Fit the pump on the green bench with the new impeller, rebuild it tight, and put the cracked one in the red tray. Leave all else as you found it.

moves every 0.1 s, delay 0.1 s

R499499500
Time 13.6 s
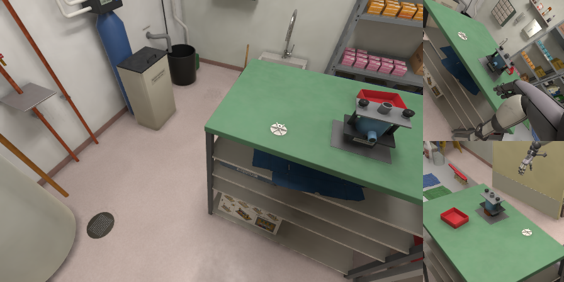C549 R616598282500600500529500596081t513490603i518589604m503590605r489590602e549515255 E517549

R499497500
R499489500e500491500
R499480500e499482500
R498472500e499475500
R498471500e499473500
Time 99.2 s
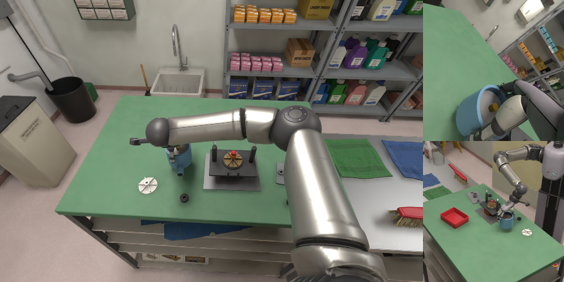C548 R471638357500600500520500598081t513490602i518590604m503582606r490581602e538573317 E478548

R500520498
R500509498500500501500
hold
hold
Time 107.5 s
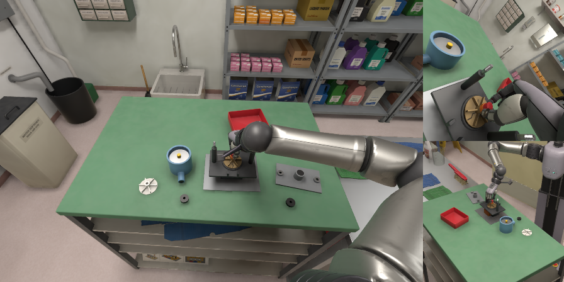C548 R517630350500600501478499598002t513528605i514549606m505536561r492534554e588573292 E478548

Ri504474485r500500498
Rt504530486m500500497r500500498
Ri504474486r500500498
Rm500500497r500500498
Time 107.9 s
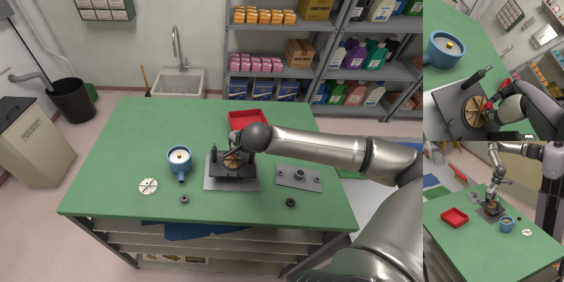C548 R517630350500600501478499598001t512528605i514548605m505536557r492534551e588573292 E478548

hold
Rt506530485m500500497r500500498
hold
R499492499r500501498
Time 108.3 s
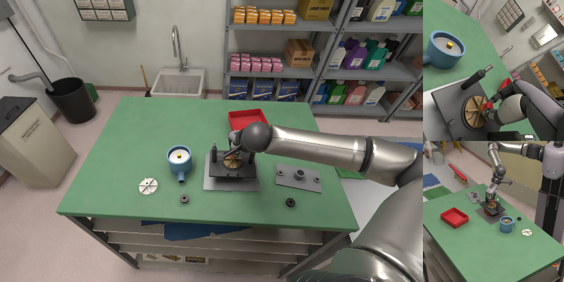C548 R517630350500600501478499598001t512529604i514549605m505536555r492534550e588573292 E478548

R499480497m500501498r500501498
R498475497
R498478496
Rt504529486r500501499
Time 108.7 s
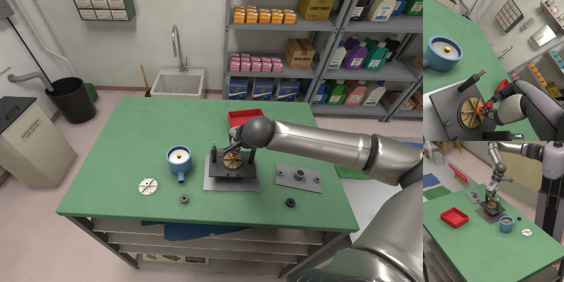C548 R517624349500600501478499598002t513529604i513549605m505537553r492535548e589572291 E478548

hold
hold
R499490500499497500500t503526488i505476488
R499479499500494500500t502521491i503480491
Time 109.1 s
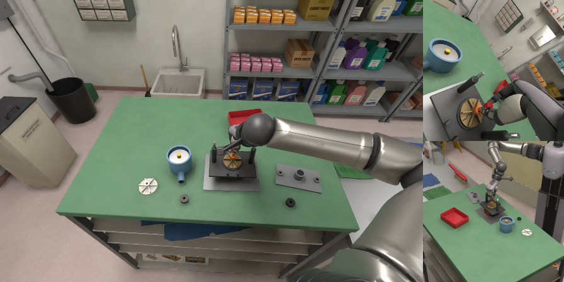C548 R516623349500600500478500597002t514529604i513549605m505537553r492536547e589572291 E478548

R501464501500491500500t502518493i503484493
R506457503500489500500t502515495i502486495
R518459513500486500500t503512496i500487495
R532469523500485500500t502511497i500489496
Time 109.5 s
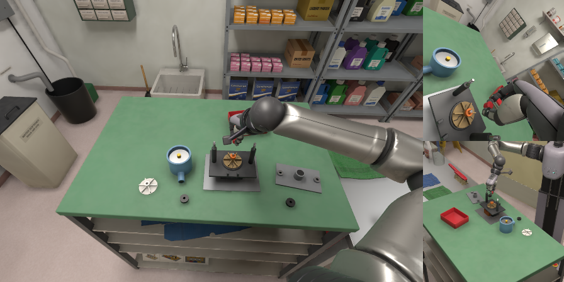C548 R519610351500600500466500594002t513529604i515550606m505537553r492536547e591571288 E478548

R543486532500484500500t502510497
R549502536500483500500i500490497
R549519536500482499500t501510497i501491497
R546531534501482499500t500509497
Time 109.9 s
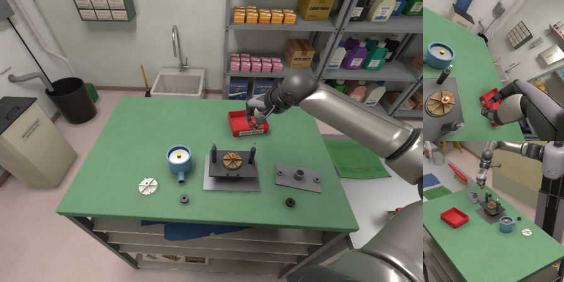C548 R534609362500600499448500586003t514529605i513550606m505537553r492536547e593572285 E478548

R540542531501482499500i501491497
R535550526501483500500t500508498
R529556521501483500500i501492497m500500501
R523560517501483500500
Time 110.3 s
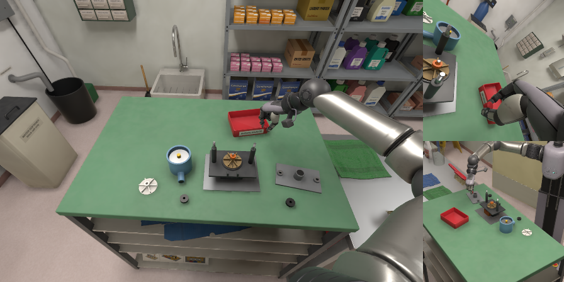C548 R547625372499600499432500573003t514528605i513550605m505537553r492536547e591574288 E478548

R516562512501482499500r500500501
R511562508501483499500
R506553504501486499500i501492498
R503542502501489500500
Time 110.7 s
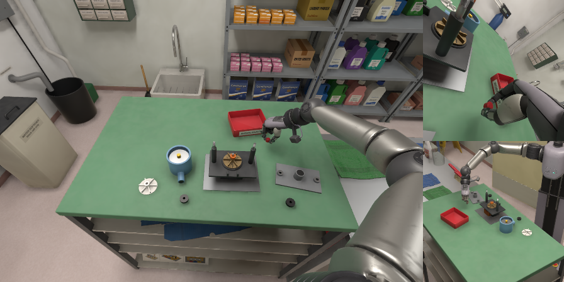C548 R552646375500600500419500559003t514528605i513551605m505537553r492536548e585577295 E478548

R500528500e491518507
R499517499
R499509498
hold
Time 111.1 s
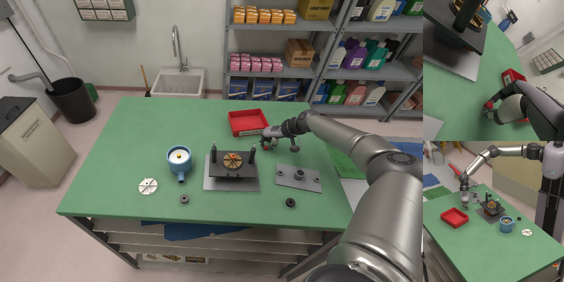C548 R552653376499600500416499554003t514529605i513551606m505537553r492536548e582582297 E478548

hold
hold
R500501499t500504499i501496499
R500499499t500501500i500500501
Rt500498500i500502500
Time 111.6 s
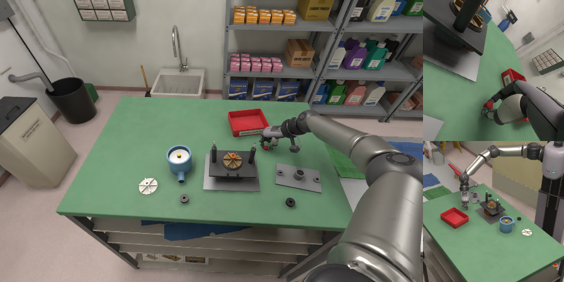C548 R552653376499600500416499554004t514528605i513551606m505537553r492536548e583582298 E478548

Rt500497500i499503500
Rt500497499i499504499
R499498499t500492500i500508500m500500502r500499502
R499490499t500492500i500510500m500498503r500499504
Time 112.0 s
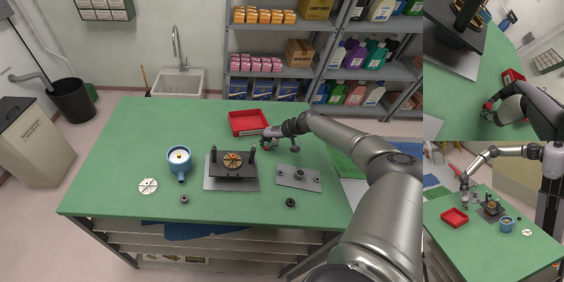C548 R552653375500600500416500554010t513524605i513555605m505537554r492536548e583582297 E478548

R499479499500501500500t499495500i500507500m500499506r500499505
R497462498500506500500i500501500m500500506r500499504
R494450496500511500500m500501505r500499503
R489440492500515500500r500499502
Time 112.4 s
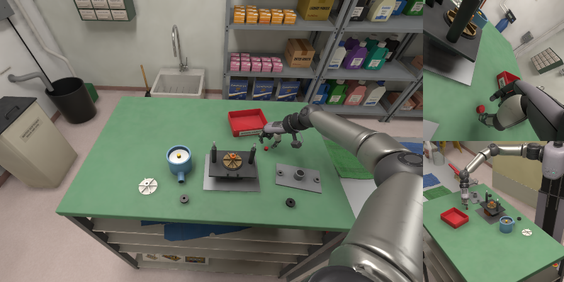C548 R551641375500600500420500560017t513519605i513561606m505537561r492534554e586578294 E478548

R484436487500517500500
R476436482500518500500r500500501
R470440478500519500500m500500501
R463446474500519500500
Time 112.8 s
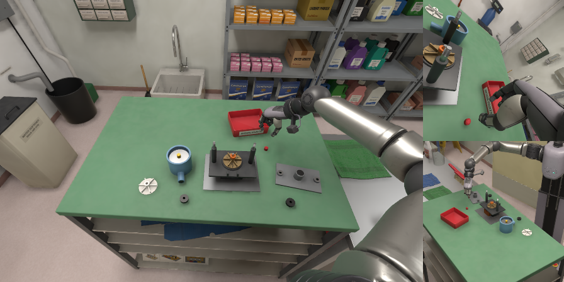C548 R545622370500600500432500574017t513519605i513560606m505537562r492534555e592574287 E478548

R458452470500520500500
R453461466500519500500
R449472463500519500500
R449490463500518501500
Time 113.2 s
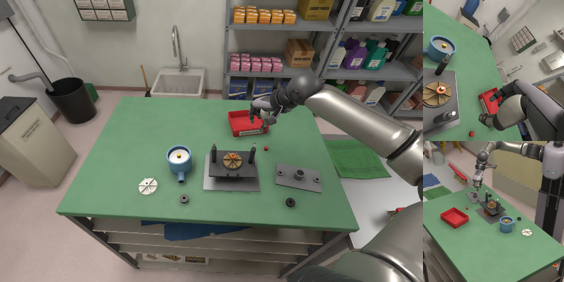C548 R530608359501600501450500587017t513519605i513560606m505537562r492534555e593572285 E478548

R453508467500518501500
R466530476499517501500
R480545485499516500500e493506512
R491546493499514500500
